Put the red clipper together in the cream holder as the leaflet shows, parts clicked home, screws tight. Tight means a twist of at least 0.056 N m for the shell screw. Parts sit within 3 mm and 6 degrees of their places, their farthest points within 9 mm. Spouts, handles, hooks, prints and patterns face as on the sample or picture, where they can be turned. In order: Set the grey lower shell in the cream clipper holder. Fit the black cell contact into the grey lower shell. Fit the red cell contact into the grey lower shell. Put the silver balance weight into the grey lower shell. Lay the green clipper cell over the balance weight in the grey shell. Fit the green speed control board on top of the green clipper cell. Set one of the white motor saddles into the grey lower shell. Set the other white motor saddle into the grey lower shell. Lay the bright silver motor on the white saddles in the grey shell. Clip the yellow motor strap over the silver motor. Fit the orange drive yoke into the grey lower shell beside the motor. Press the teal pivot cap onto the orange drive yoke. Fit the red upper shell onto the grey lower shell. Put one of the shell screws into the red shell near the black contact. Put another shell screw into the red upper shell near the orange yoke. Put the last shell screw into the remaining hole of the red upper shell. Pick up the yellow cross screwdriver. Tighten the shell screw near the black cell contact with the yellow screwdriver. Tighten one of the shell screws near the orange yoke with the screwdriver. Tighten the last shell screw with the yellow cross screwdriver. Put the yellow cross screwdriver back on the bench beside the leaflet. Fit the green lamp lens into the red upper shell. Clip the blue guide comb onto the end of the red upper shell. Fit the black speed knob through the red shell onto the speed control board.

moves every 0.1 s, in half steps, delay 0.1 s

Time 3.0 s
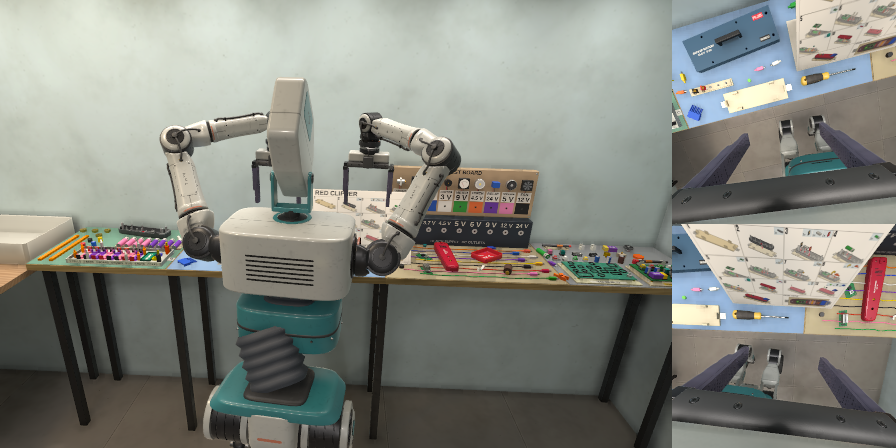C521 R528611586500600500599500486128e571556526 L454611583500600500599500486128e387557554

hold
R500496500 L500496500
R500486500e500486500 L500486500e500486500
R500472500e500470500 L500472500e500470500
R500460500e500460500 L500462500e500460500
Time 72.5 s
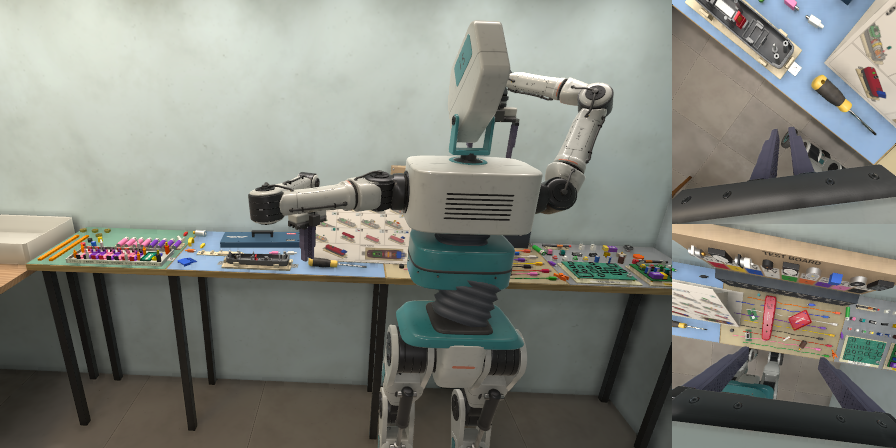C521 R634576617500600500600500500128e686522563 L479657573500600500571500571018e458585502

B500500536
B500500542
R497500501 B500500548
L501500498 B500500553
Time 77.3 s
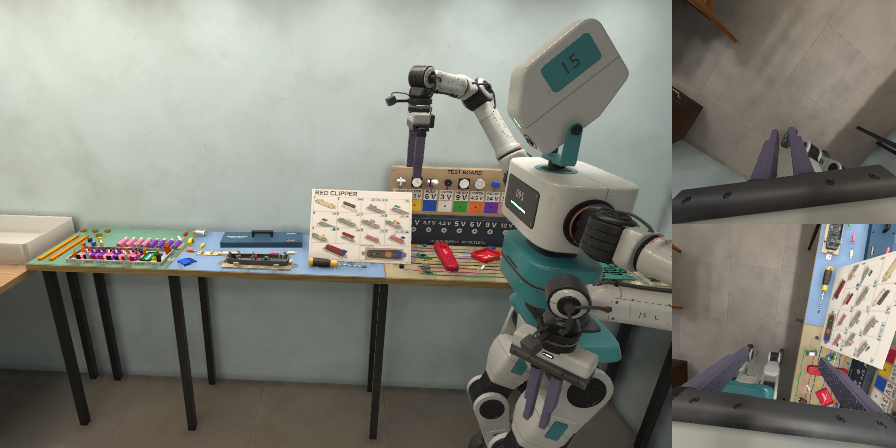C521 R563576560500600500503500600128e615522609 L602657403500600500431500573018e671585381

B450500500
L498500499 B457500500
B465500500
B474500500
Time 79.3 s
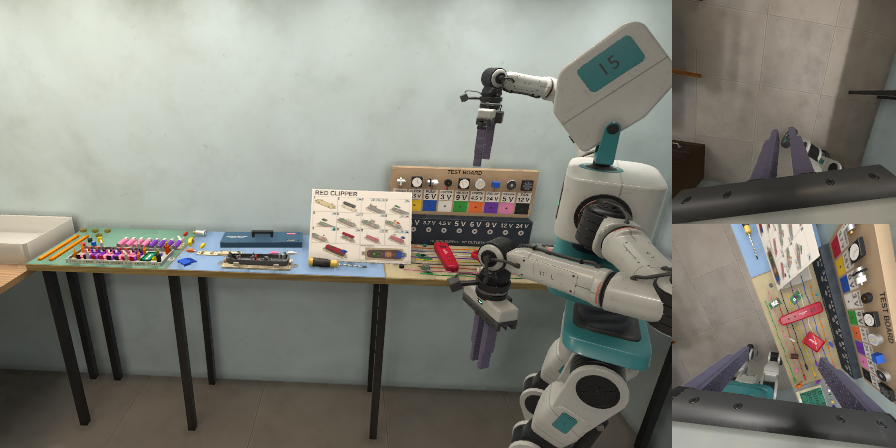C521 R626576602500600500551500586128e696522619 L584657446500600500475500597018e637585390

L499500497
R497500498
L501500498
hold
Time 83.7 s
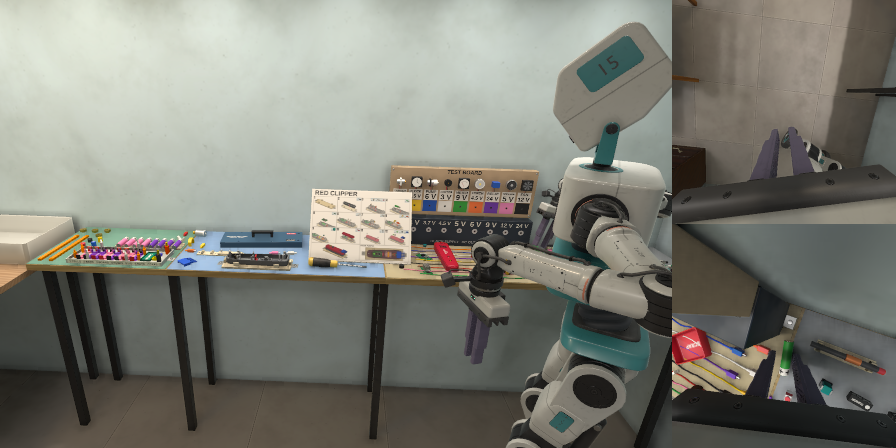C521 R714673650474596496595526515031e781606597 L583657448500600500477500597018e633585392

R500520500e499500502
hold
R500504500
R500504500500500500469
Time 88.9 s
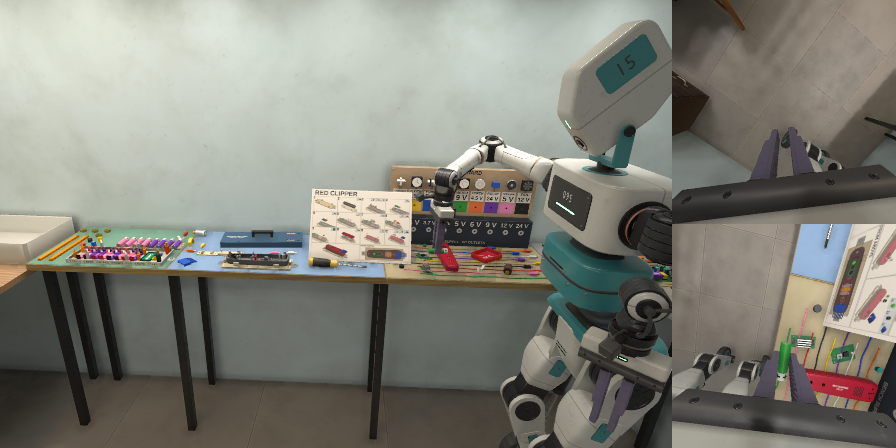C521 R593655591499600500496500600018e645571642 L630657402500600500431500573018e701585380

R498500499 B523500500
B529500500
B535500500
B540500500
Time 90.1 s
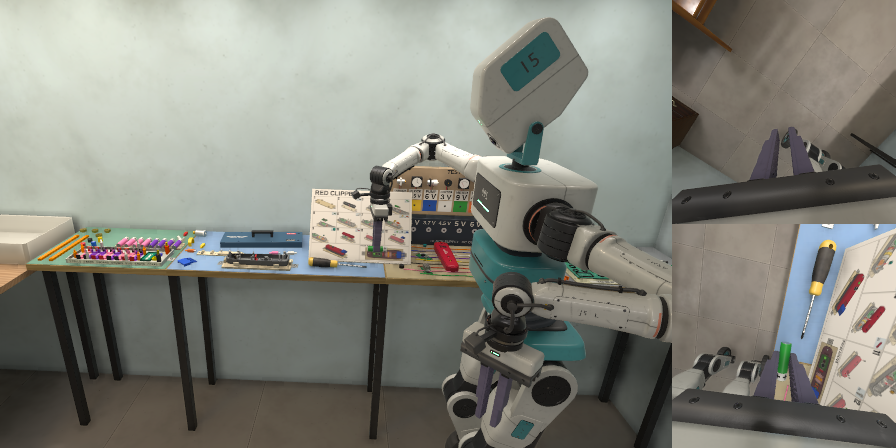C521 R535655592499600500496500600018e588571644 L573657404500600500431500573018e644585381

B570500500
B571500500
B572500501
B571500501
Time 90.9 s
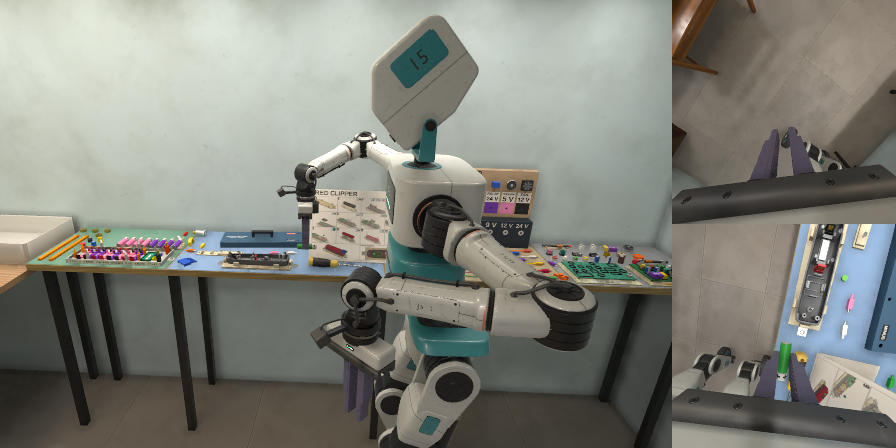C521 R476655594500600500496500600018e525571646 L514657405500600500431500572018e582585383

B559500500
B556500500
B552500500
B547500500
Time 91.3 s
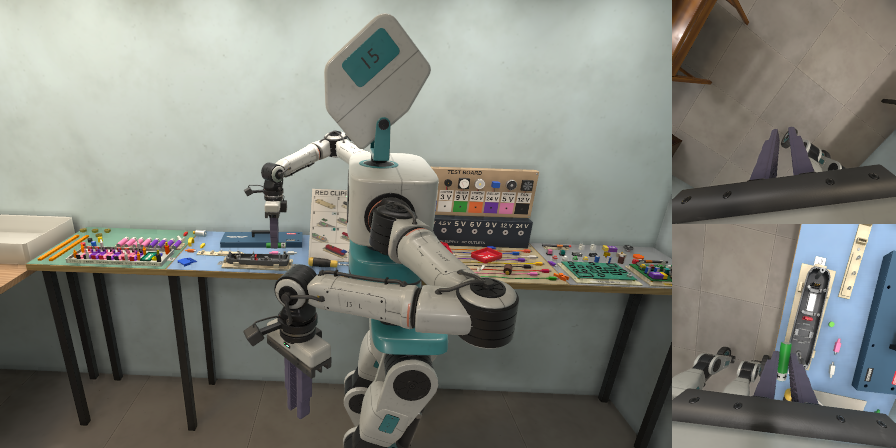C521 R446655595500600500496500600018e498571646 L483657406500600500431500572018e555585384

B541500500
B536500500
B531500500
B525500500
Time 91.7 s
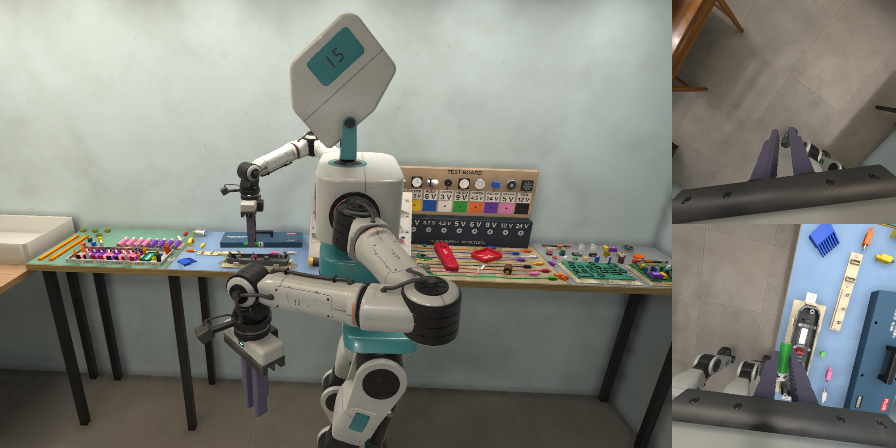C521 R427655595500600500496500600018e479571647 L464657407500600500431500572018e536585384

B518500500
B512500501
B506500501
hold
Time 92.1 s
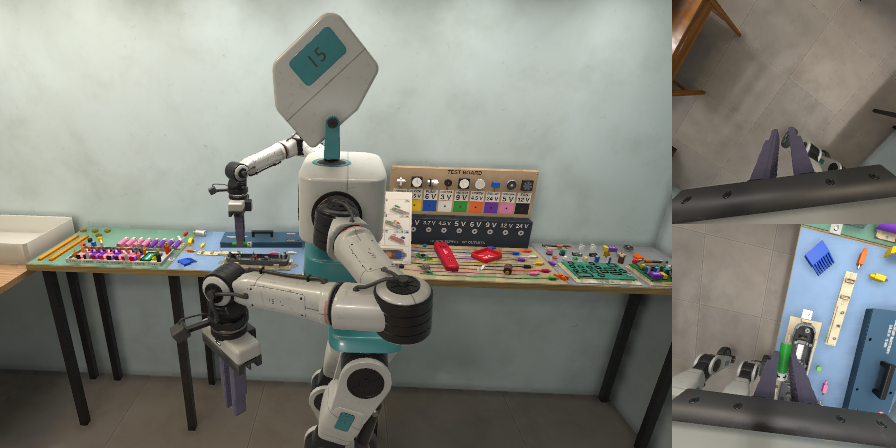C521 R418655595500600500496500600018e471571647 L456657407500600500431500572018e527585384

hold
hold
hold
R501504513500502500500
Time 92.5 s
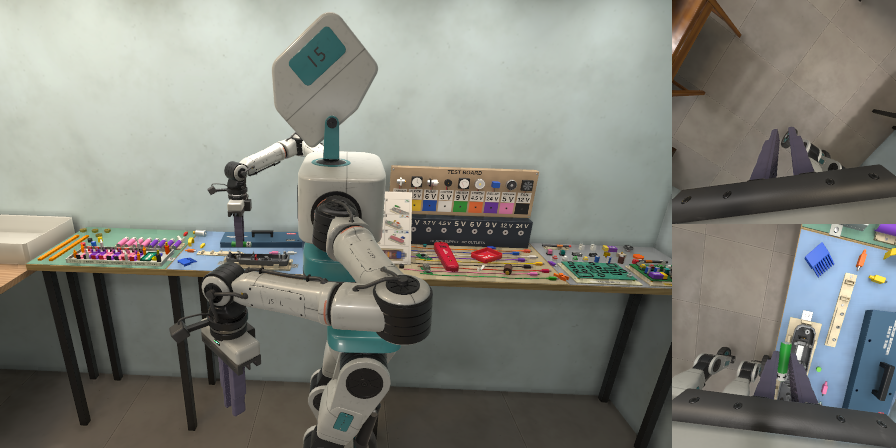C521 R418655595499600500496500600018e470571647 L456657407500600500431500572018e527585384

R501508527500506500500
R502518540500508500500
R503526543500510500500
R502532533
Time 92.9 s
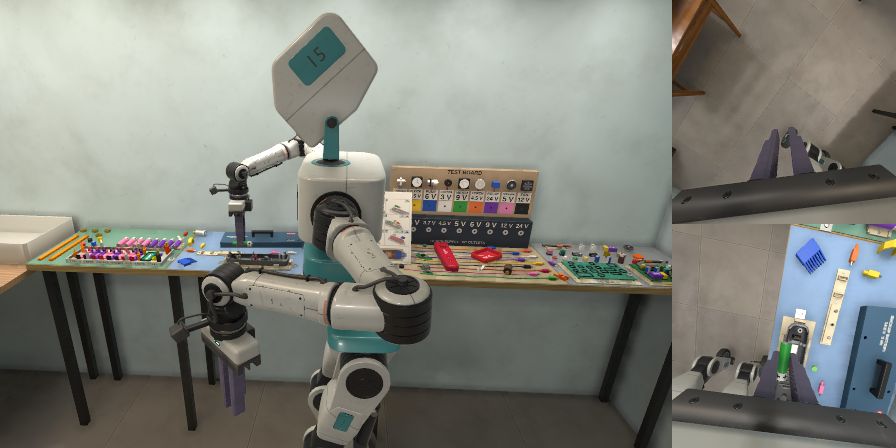C521 R418657600500600500500500600018e474573649 L456657407500600500431500572018e527585384

R499534519500502500500
R500532507
R502526501
R500514500
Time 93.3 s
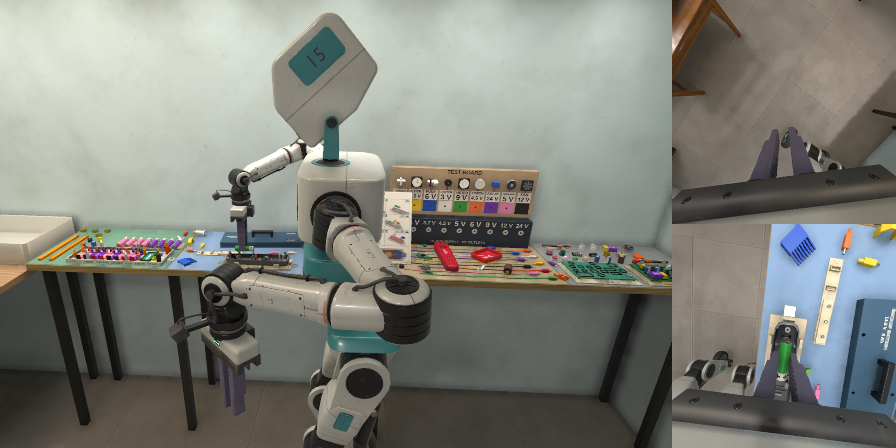C521 R418664605500600499503501600018e475576650 L455657407500600500431500572018e527585384

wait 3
R500500500
hold
hold
R501506498
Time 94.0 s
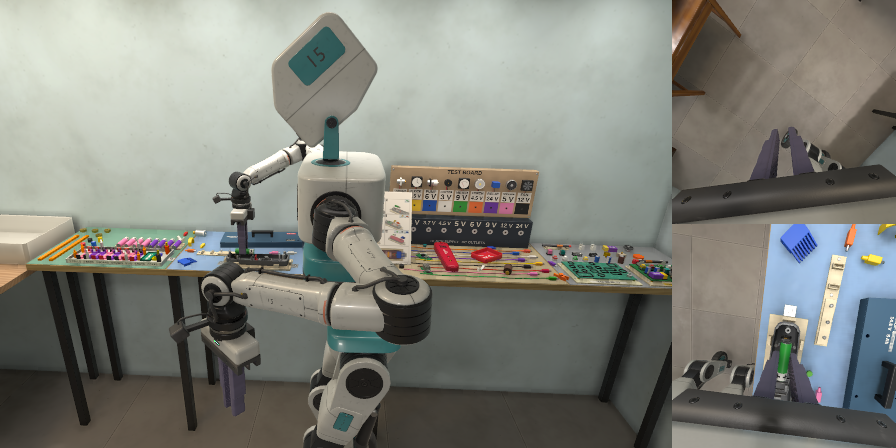C521 R418666605500600499503501600018e475576650 L455657407500600500431500572018e527585384

R503514499499500497500
R502518501
R500518500
R500518500
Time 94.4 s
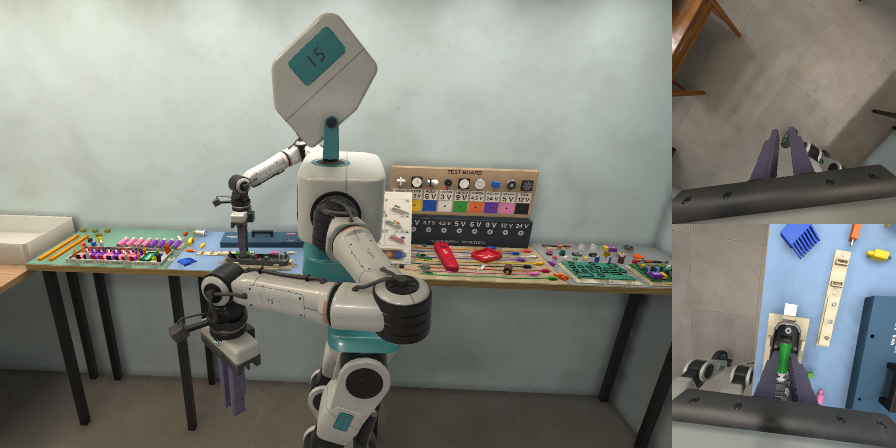C521 R418669605501600499503501600018e474577650 L455657407500600500431500572018e527585384

R500518500
R500516500
R500516500
hold
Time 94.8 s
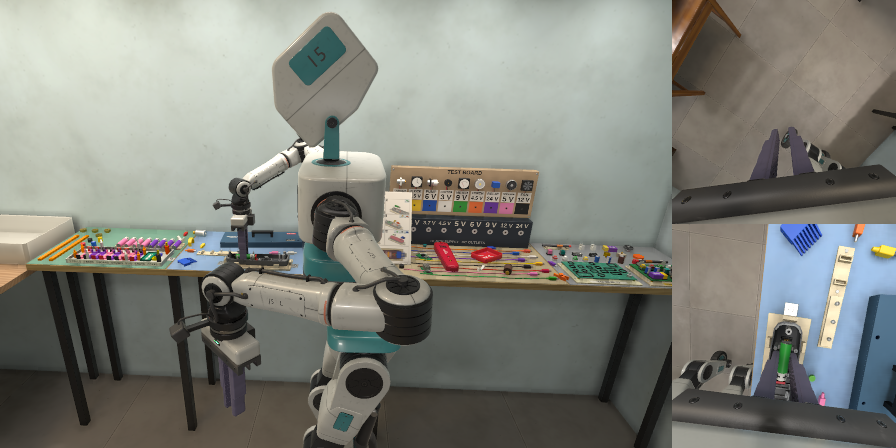C521 R418672605501600499503501600018e473578649 L456657407500600500431500572018e527585384

hold
R500512500
R500506500
R500502500
R500500500
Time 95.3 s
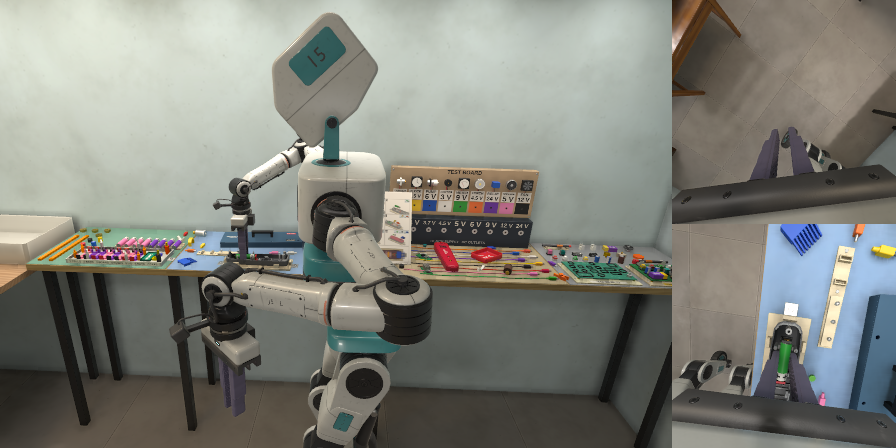C521 R418672605501600499503501600018e473578649 L456657407500600500431500572018e527585384

R500498500
hold
hold
R500498500500500500510
R500498500500500500505
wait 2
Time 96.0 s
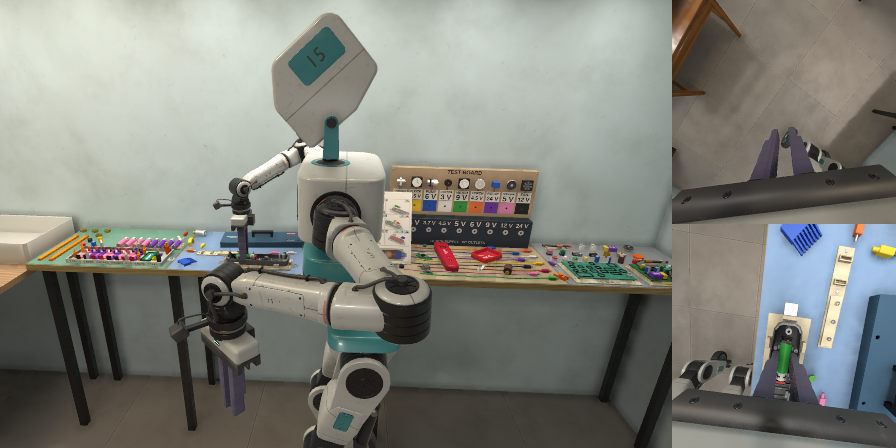C521 R418672605501600499503501600019e474578649 L455657407500600500431500572018e527585384

R500490500
R500478500e503486499
R500464500
R501446498
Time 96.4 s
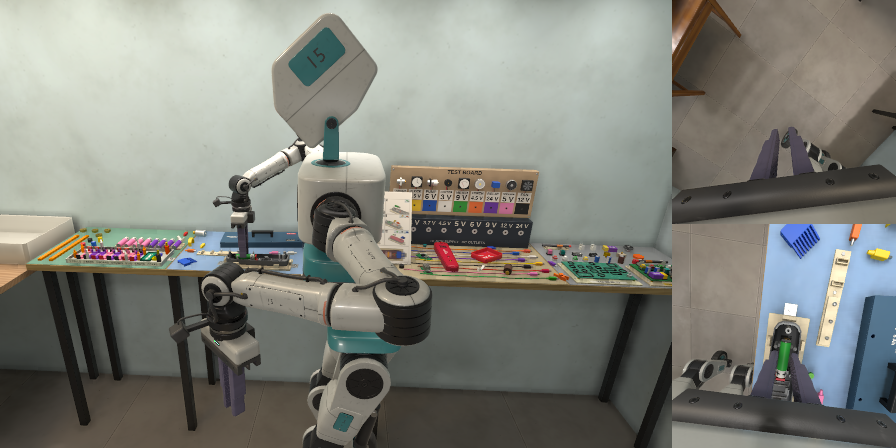C521 R418668605501600499503501600023e474577649 L455657407500600500431500572018e527586384

R510442499500516500500
R524452499501540498500
R534460499501560498500
R540462498500570500500
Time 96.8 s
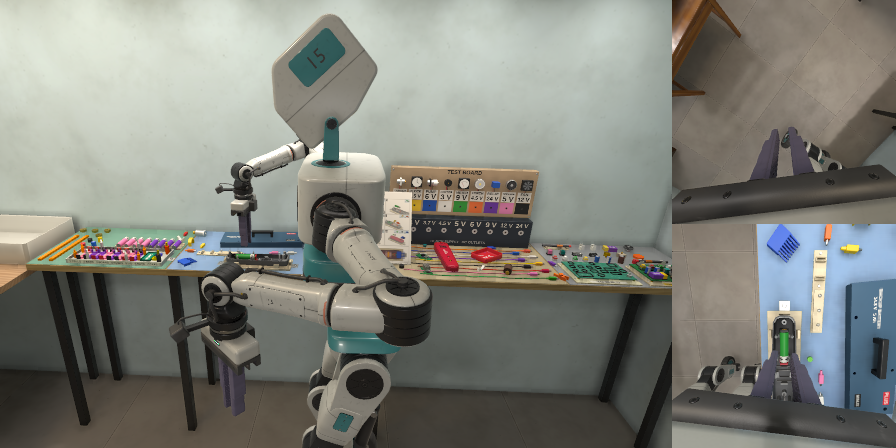C521 R422657605501600499523500597023e479575651 L455657407500600500431500572018e527586384

R544464498500572500500
R544466498501574498500
R543466500499574497500
R543464500500574500500e539500507
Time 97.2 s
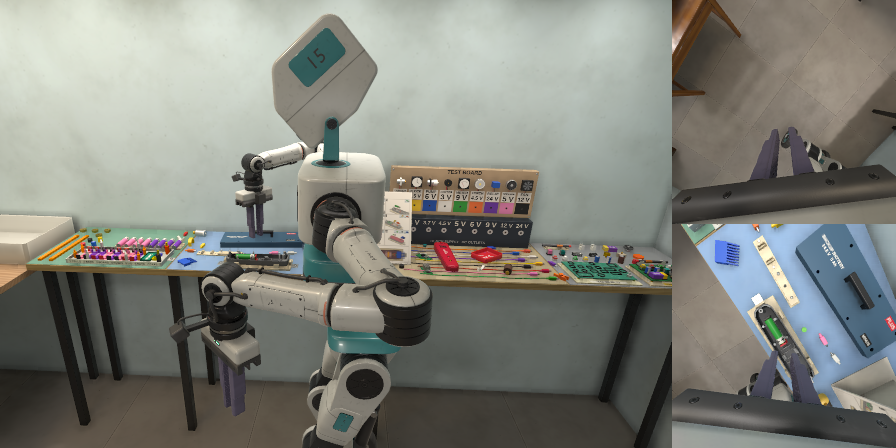C521 R432649605500600500571500570023e487576654 L455657407500600500431500572018e527586384

R544466498501572498500e533504508
R540468498501568498500e528508504
R532476499499554497500
R520484499498536499500
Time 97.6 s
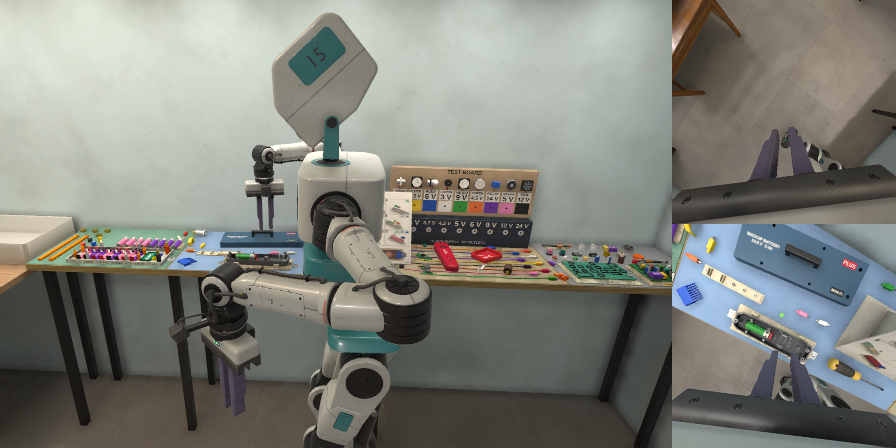C521 R440642605500600500595500530023e495578655 L455657407500600500431500572018e527585384

R512492501500520500500
hold
hold
hold
B502500500
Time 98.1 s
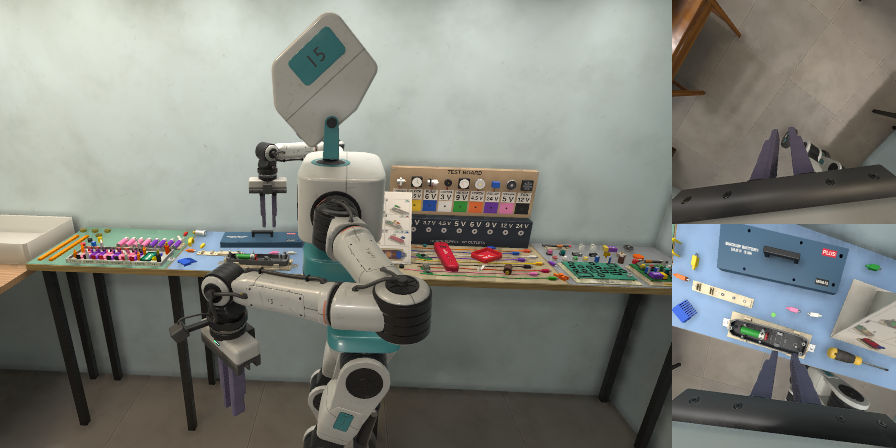C521 R443639605500600500599500512023e498579656 L455657407500600500431500572018e527585384

B509500500
R498500499 B520500500
B532500500
B541500500
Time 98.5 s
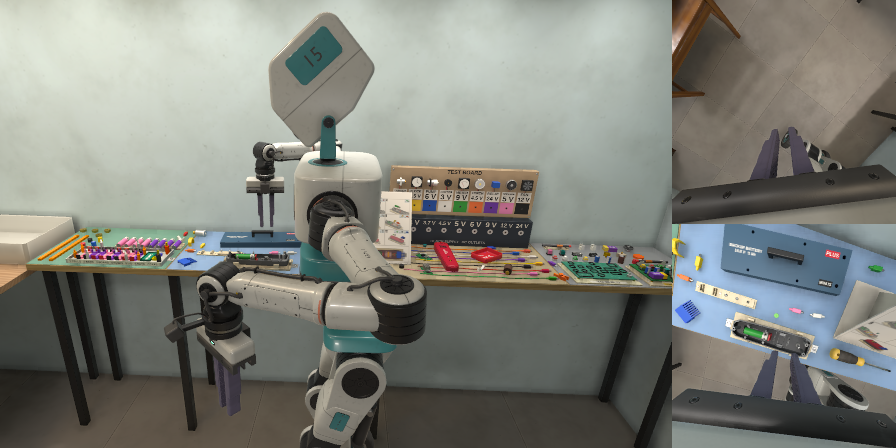C521 R439639605500600500599500512023e494579656 L452657407500600500431500572018e523585385

B549500500
B555500500
B560500499
B563500499
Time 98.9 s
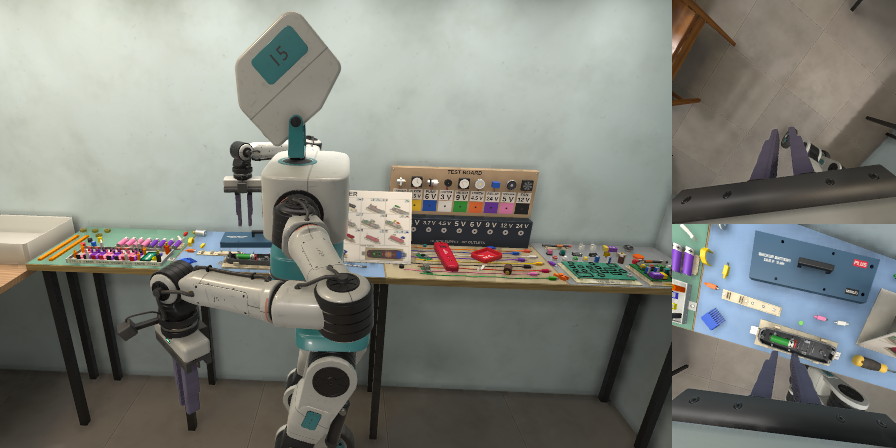C521 R418639605500600500599500512023e473579656 L431657408500600500431500572018e502585385

B565500500
B565500500
B563500500
B559500500
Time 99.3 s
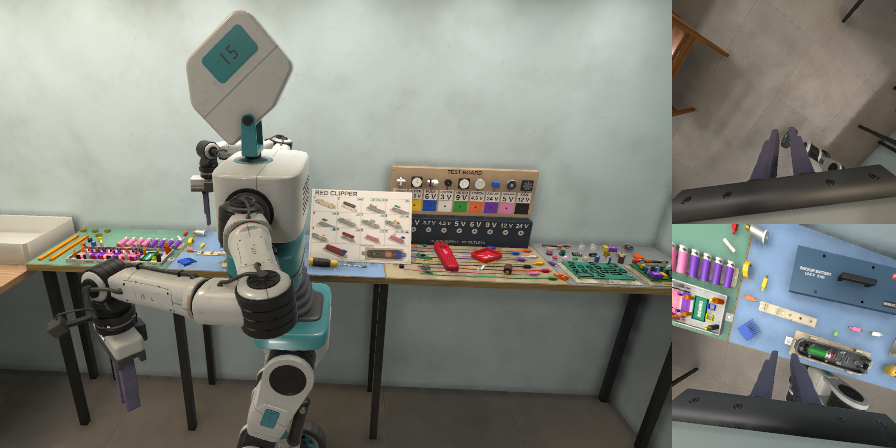C521 R389639606500600500599500512023e444579657 L401657408500600500431500572018e473585386

B554500500
B547500499
B538500499
B528500500
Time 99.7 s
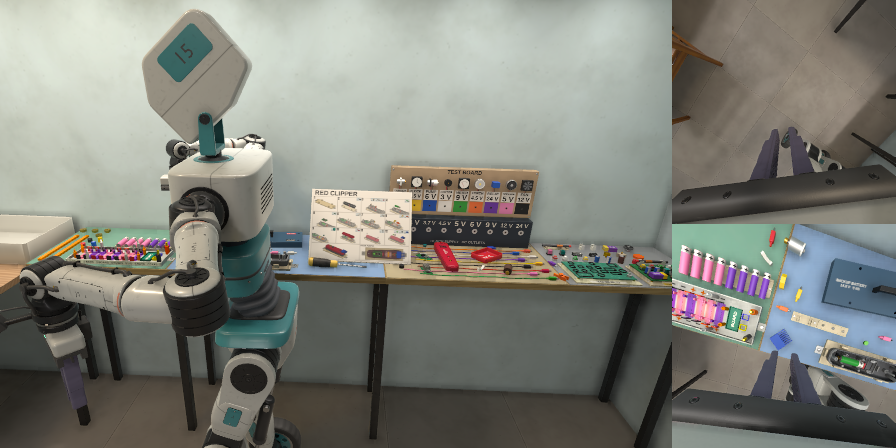C521 R364639607500600500599500512023e420579658 L377657409500600500431500573018e448585386

B519500500
hold
B501500497
B499500491
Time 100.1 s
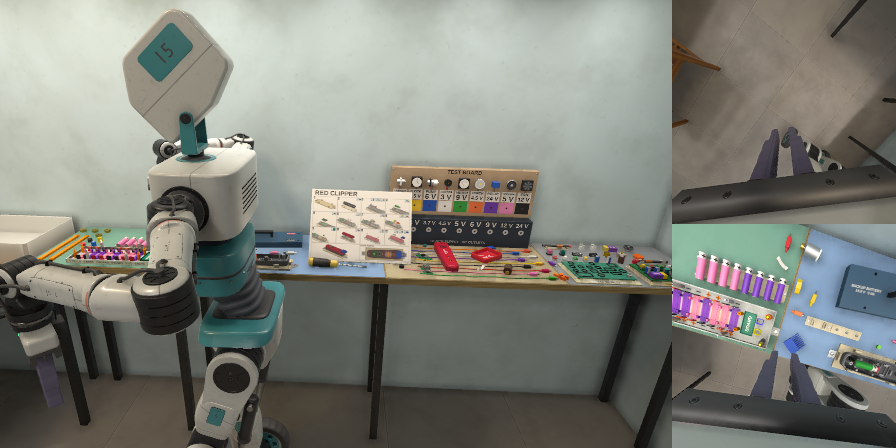C521 R355640607500600500599500512023e411579658 L367657409500600500431500573018e439585387

B500500483
B501500475
R502500501 B501500467
L499500502 B500500460
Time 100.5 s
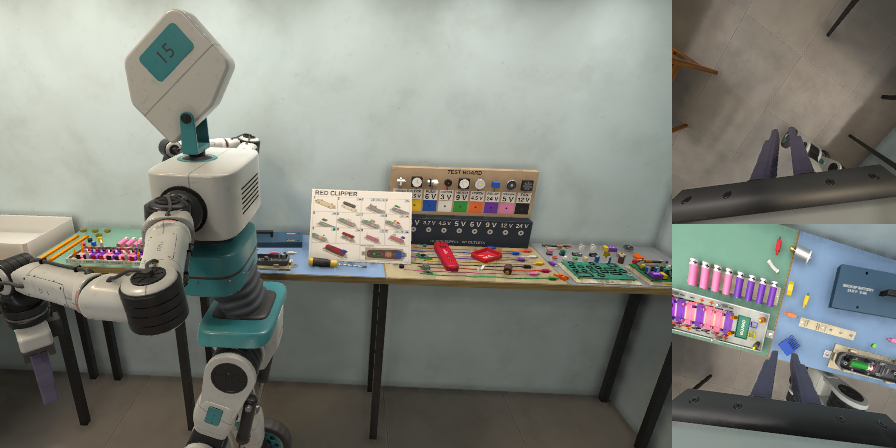C521 R360639610500600500600500507023e418579659 L363657413500600500435500576018e433585386

B500500453
B500500447
B500500441
B500500436
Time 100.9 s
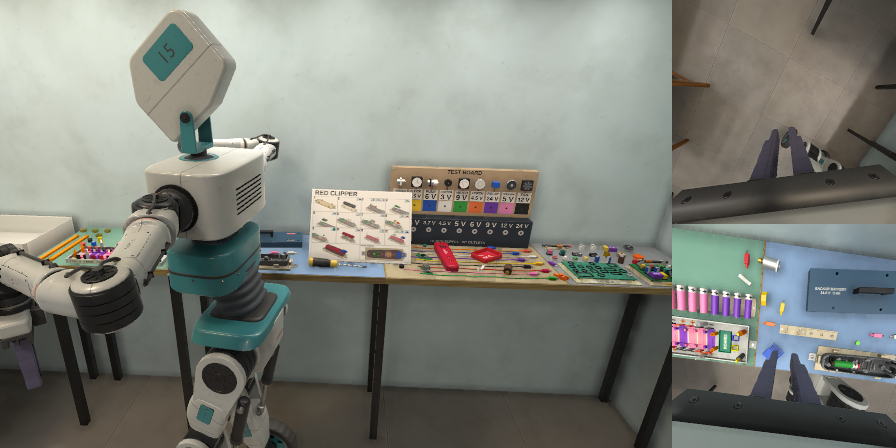C521 R374639619500600500600500493023e438579659 L348657423500600500446500584018e414585387

R502500501 B500500431
L499500502 B500500427
B500500424
B500500422
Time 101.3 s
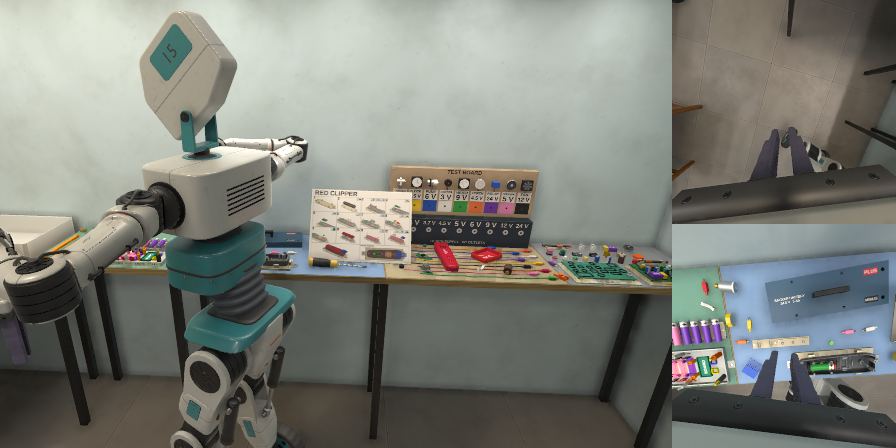C521 R393639628500600500597500475023e467579654 L332657439500600500462500593018e386585393

B500500420
B500500419
B500500419
B500500419
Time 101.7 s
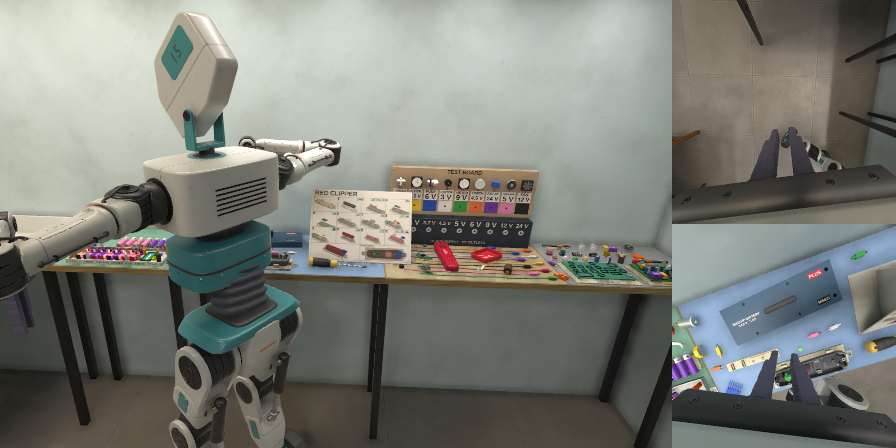C521 R424639633500600500586500450023e499579640 L313657469500600500489500599018e356585407

B500500420
B500500423
B500500426
B500500429
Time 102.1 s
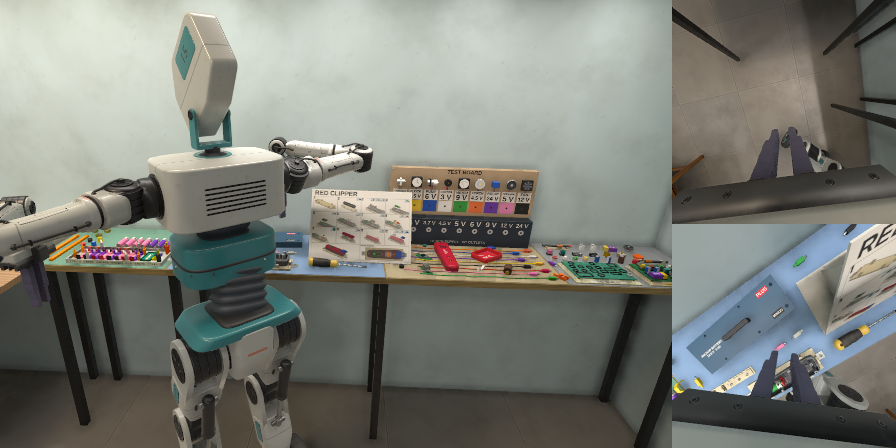C521 R452639631500600500571500430023e526579619 L304657499500600500514500599018e330585429

B500500433
B500500439
B500500444
L498500499 B500500450
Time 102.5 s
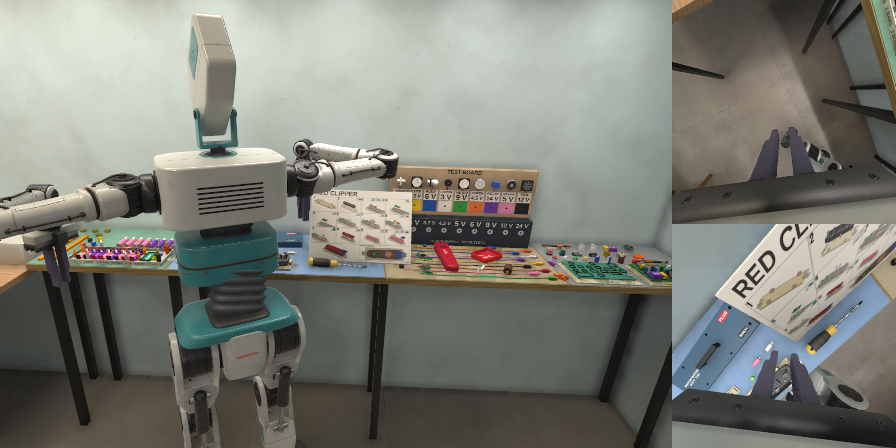C521 R474639624500600500555500417023e545579597 L303657525500600500534500594018e314585451

B500500456
B500500463
R499500502 B500500471
L501500498 B500500479
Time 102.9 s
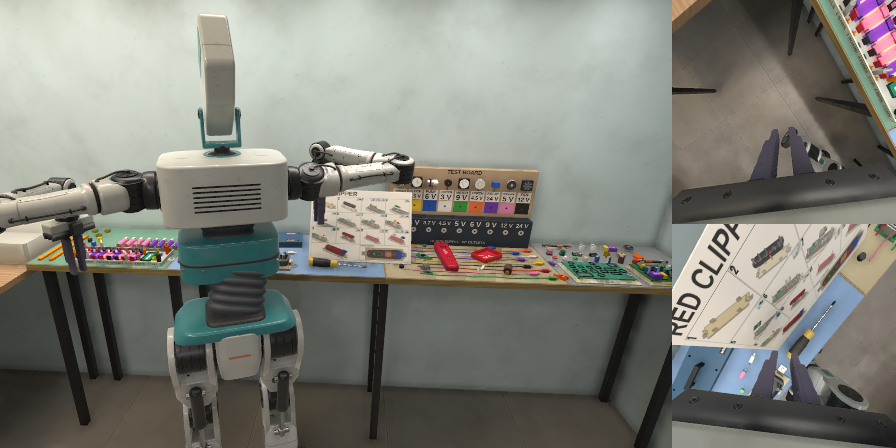C521 R488639616500600500543500410023e554579580 L305657543500600500547500588018e305585468

B500500486
R497500501 L499500497 B500500493
hold
R500500500
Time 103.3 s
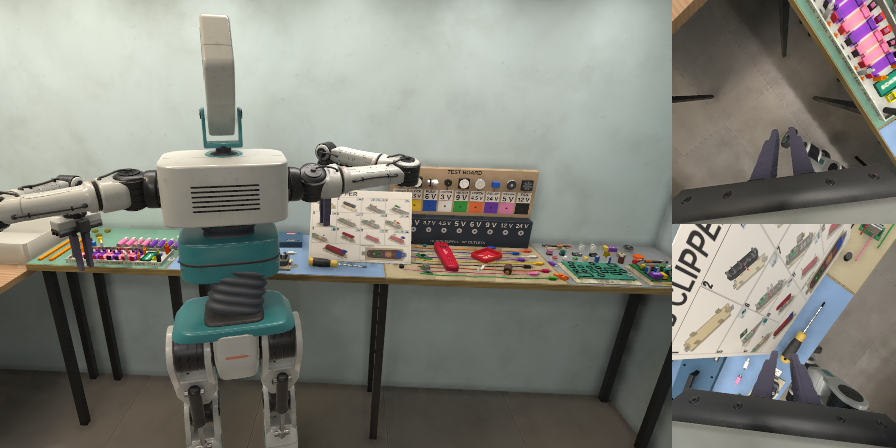C521 R493639614500600500539500408023e557579574 L306657548500600500551500586018e303585473

hold
hold
R516502498500506500500
R537506496502516501500
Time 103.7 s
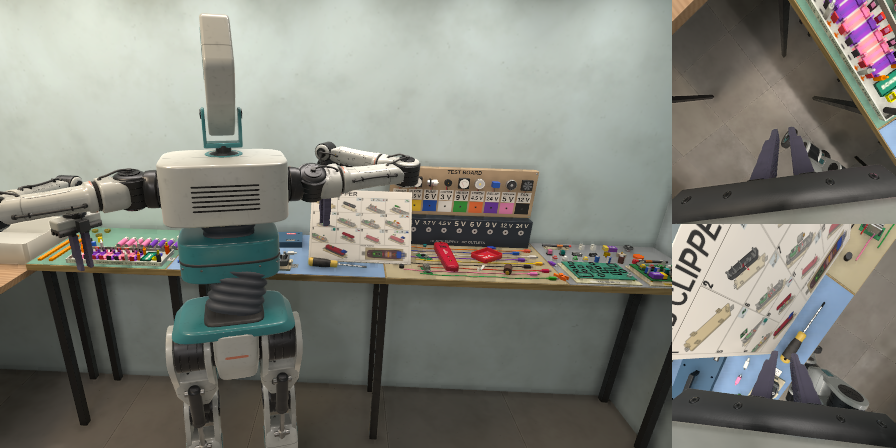C521 R493639614500600500538500408023e556579574 L306657548500600500551500586018e303585473

R568510492502530501500
R595514491502540501500
R610518489502548504500
R618520489502550504500e501558397
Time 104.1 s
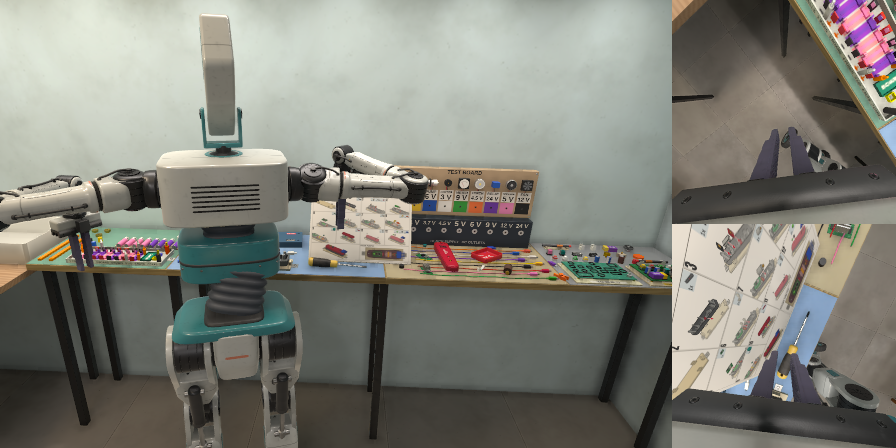C521 R510642612498600502514502401023e560588560 L306657548500600500551500586018e303585473

R619520491502552501500e497532407
R620520496502552501500e495506425
R622520504502552501500
R619522512503552502500
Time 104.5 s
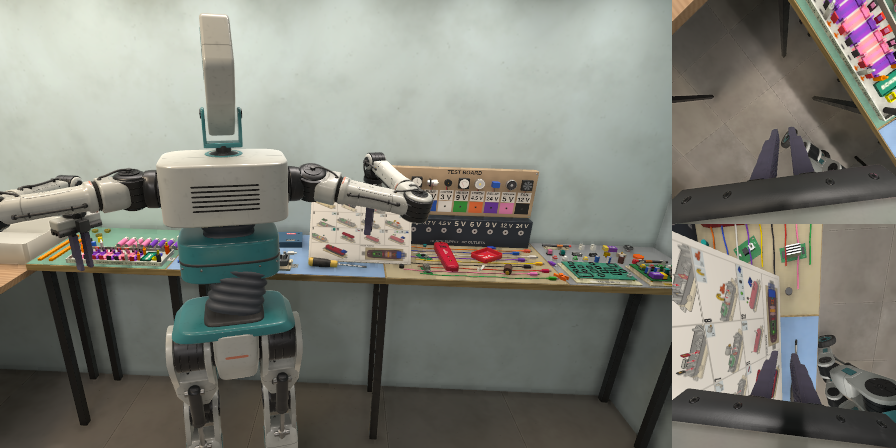C521 R536646611496600504474503403023e560595539 L306657548500600500551500586018e303585473

R618526521503552502500e498502489
R617528530502552504500e501504510
R615528536502552504500e504498527
R613528539501552503500e506490538
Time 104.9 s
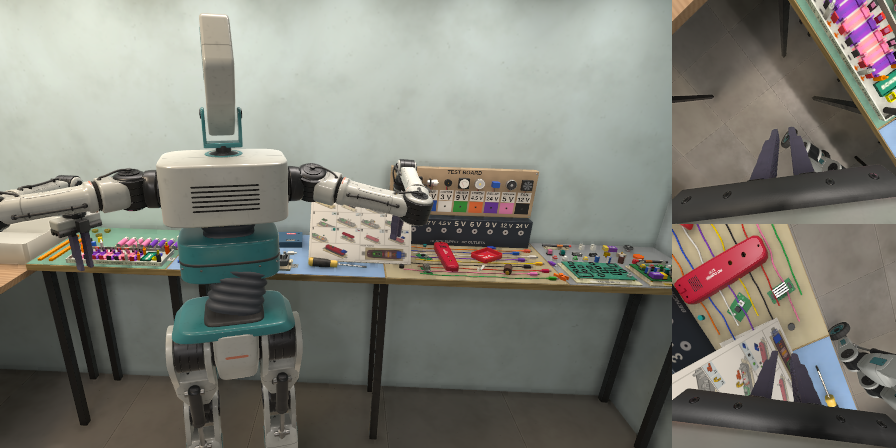C521 R562652615494600507439502421023e559596536 L306657548500600500551500586018e303585473

R611528538502550501500e506488545
R604528538503548502500e506484549
R582528536503540502500e502488547
R555530532503528499500
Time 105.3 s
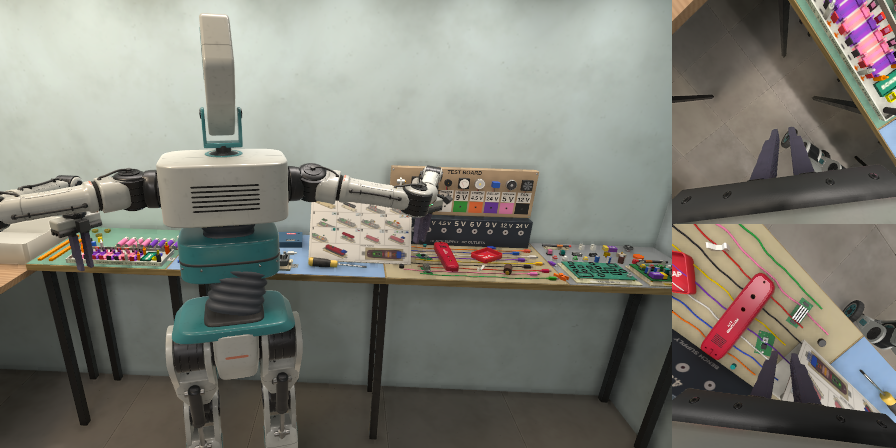C521 R586659622493599510414499449023e561593545 L306657548500600500551500586018e303585473

R531532530501514498500
R517534526
R508532520
R504526515
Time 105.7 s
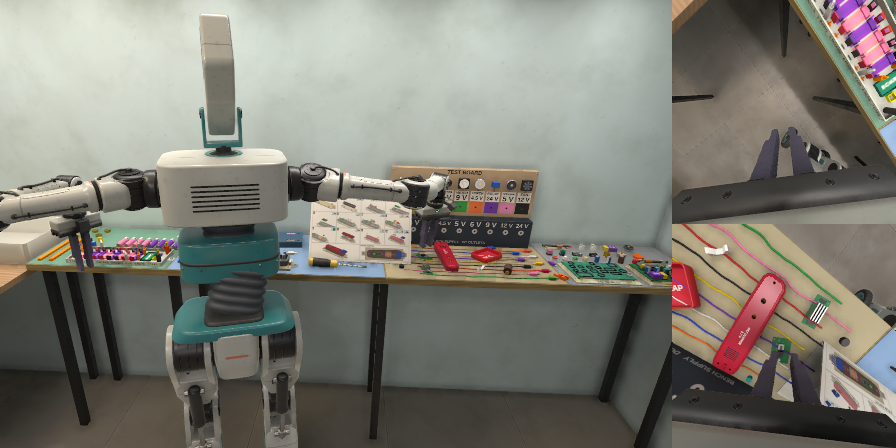C521 R592666628494599510410499457023e561590554 L306657548500600500551500586018e303585473

R502514508
R499504504
hold
R499500502
hold
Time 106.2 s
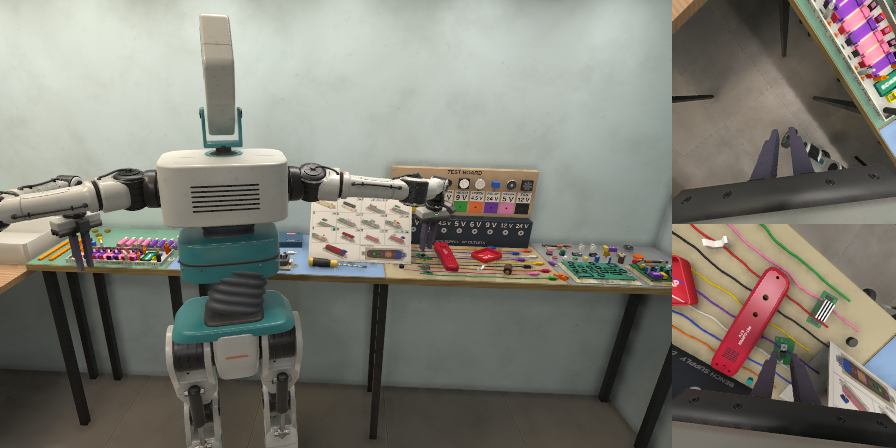C521 R592669630495599511410500457023e561589557 L306657548500600500551500586018e303585473

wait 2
R500512500
R502524501503500499500
R502528501
R502528501
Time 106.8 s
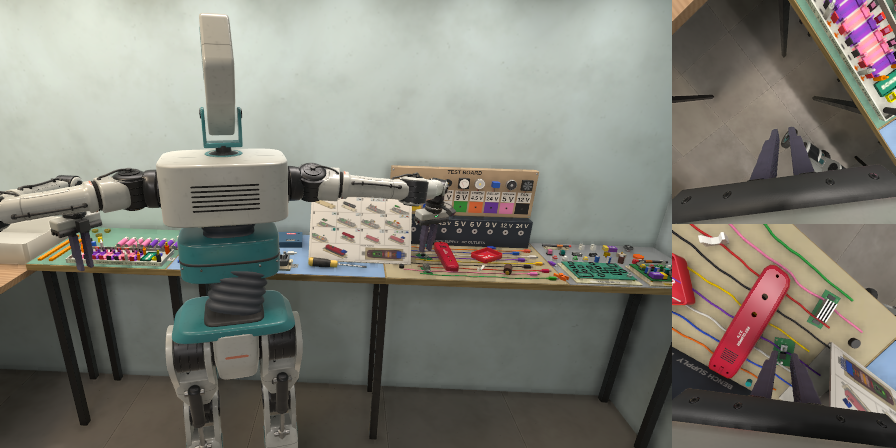C521 R592671630495599511410500457023e561589557 L306657548500600500551500586018e303585473

R502526501
R500522500e501488513
R500512500
hold
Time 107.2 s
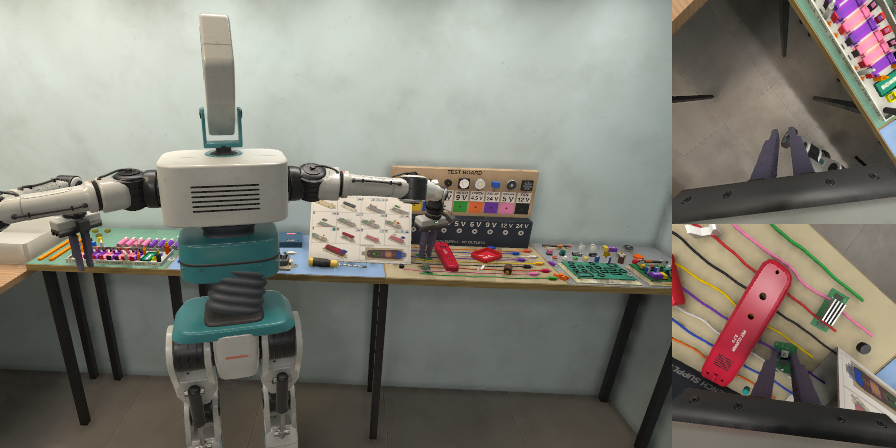C521 R592677630495599512410500457023e560588560 L306657548500600500551500586018e303585473

hold
R500500500500500500477
hold
hold
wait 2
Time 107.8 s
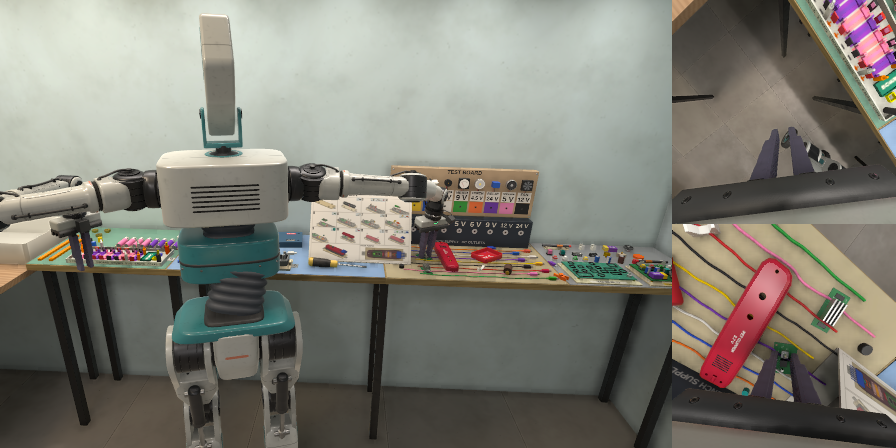C521 R592678630495599512410500457023e560587560 L306657548500600500551500586018e303585473

hold
hold
hold
R500486500
R500468500
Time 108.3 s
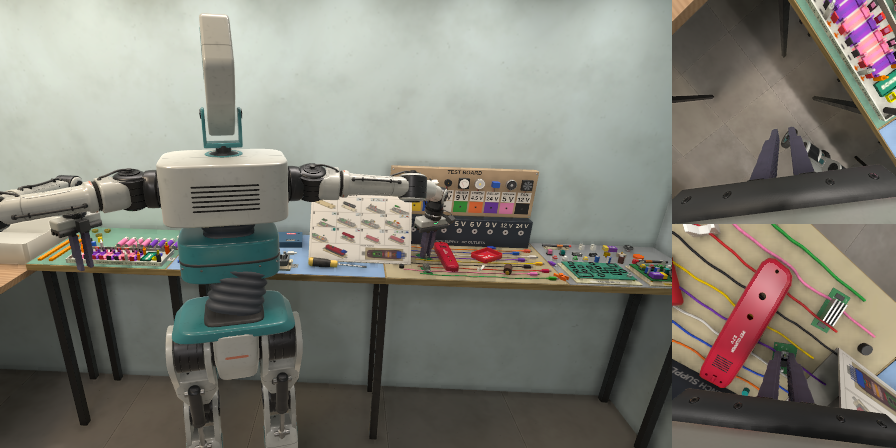C521 R592677630495599512410500457012e560587560 L306657548500600500551500586018e303585473

R498446499
R498428496
R490426479497498501500
R478436457498494499500e503518445
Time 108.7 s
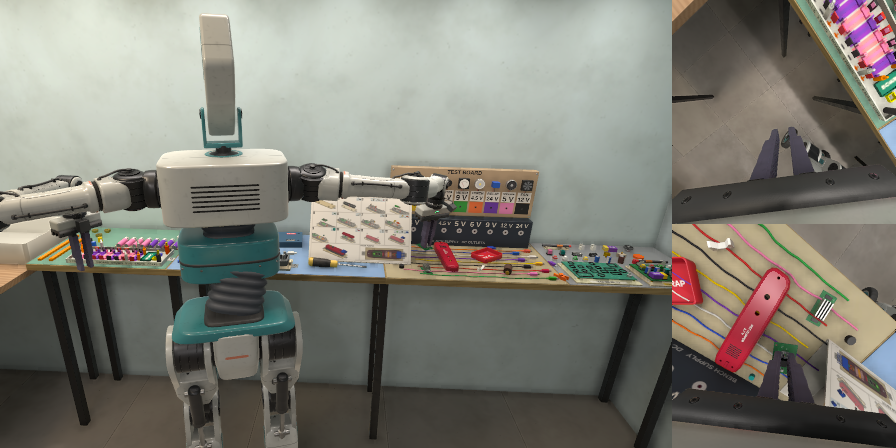C521 R592666630495599512410501457012e561588556 L306657548500600500551500586018e303585473

R462460427498488499500e499528415
R445486406498484499500e491530395
R426498410497482498500e484522401
R406500428496480499500e481518417
